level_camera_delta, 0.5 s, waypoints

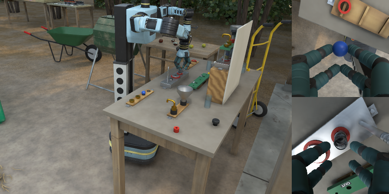R 269 555 1558, 0 100 0, 93 0 38, 30, tips 18 -23 131, 19 23 131, -19 23 131, -19 -23 131. L 345 460 1959, 0 100 0, -18 0 -98, 20, tips 19 17 131, 19 -18 131, -19 -7 127, -19 7 127. Base. Camera 1481, 1 46 89, 100 -3 0

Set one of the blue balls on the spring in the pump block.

R491471379501556500501i500500500m500500500r500500500 L466492367500493500485t500491497i500514495m500501499r500498499
